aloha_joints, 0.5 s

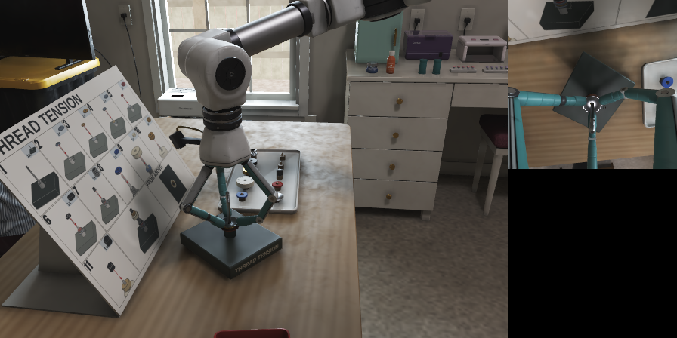R joints 74 24 -91 72 -102 78 -11, 570 -43 30, 0 0 -100, -48 -88 0, 24, tips 0 -18 166, 17 10 167, -17 9 167. Torso joints 470. Base. Camera 300 582 494, 30 -84 -45, -95 -32 -3
[1.286, 0.413, -1.597, 1.259, -1.786, 1.359, -0.198, 0.14, 0.000, -0.018, 0.166, 0.017, 0.010, 0.167, -0.017, 0.009, 0.167, 0.470, 0.000, 0.000, 0.000]

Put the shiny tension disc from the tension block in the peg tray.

[1.368, 0.443, -1.563, 1.335, -1.737, 1.451, -0.170, 0.06, 0.000, -0.011, 0.162, 0.006, 0.004, 0.161, -0.006, 0.004, 0.161, 0.470, 0.000, 0.000, 0.000]
